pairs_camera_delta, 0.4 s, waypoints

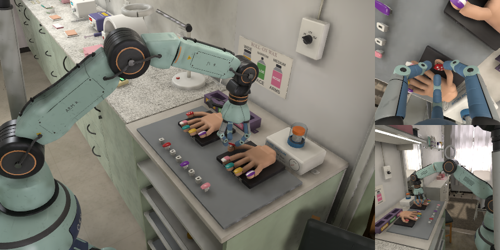R 148 51 1062, -6 85 53, 83 -26 50, 28, tips 0 -22 147, 19 11 147, -19 11 147. Base. Camera 1619, -1 -82 -58

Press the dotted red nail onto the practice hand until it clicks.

position x=-3 y=-3 z=-5 rotation rx=+5.5 ry=+4.6 rz=-6.6 grip=+1 thumb thumb_x=+0 thumb_y=+0 thumb_z=+0 index index_x=+0 index_y=+0 index_z=+0 middle middle_x=+0 middle_y=+0 middle_z=+0 | base forward=+0 left=+0 turn_left=+0.0
